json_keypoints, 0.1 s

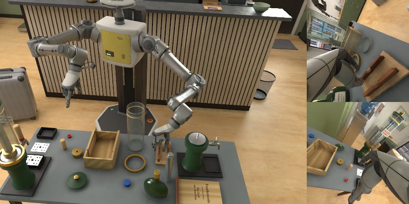R 644 32 244, 0 0 -100, 100 0 0, 73, tips 9 -10 133, 17 112 134, 7 47 80, -11 44 72. L 637 516 61, 45 14 -88, -30 95 0, 15, tips 15 -29 134, 16 -73 135, 7 -47 80, -11 -43 71. Base. Camera 1462 760 1046, -74 -26 -62, -36 93 4
{"right": {"points": [644.0, 31.7, 363.7, 597.0, 31.5, 243.8, 690.4, 31.5, 243.6], "thumb": [8.7, -10.1, 133.0], "index": [16.6, 112.2, 133.9], "middle": [6.6, 46.8, 80.4], "ring": [-10.8, 43.9, 71.5]}, "left": {"points": [583.4, 499.3, 167.2, 631.9, 532.3, 61.1, 642.3, 499.2, 61.2], "thumb": [15.0, -29.1, 134.1], "index": [16.5, -73.2, 135.2], "middle": [6.9, -47.0, 80.0], "ring": [-10.9, -43.4, 71.3]}, "base": [0.0, 0.0, 0.000]}

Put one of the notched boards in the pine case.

{"right": {"points": [644.0, 31.8, 363.7, 596.8, 31.4, 243.8, 690.6, 31.4, 243.6], "thumb": [8.8, -9.9, 133.1], "index": [16.6, 112.3, 133.8], "middle": [6.2, 46.7, 80.7], "ring": [-10.7, 43.9, 71.4]}, "left": {"points": [583.6, 498.9, 153.7, 632.7, 529.6, 47.6, 641.7, 501.3, 47.7], "thumb": [15.9, -32.9, 134.1], "index": [16.5, -69.2, 135.2], "middle": [6.8, -47.1, 80.8], "ring": [-10.4, -43.4, 71.8]}, "base": [0.0, 0.1, 0.000]}
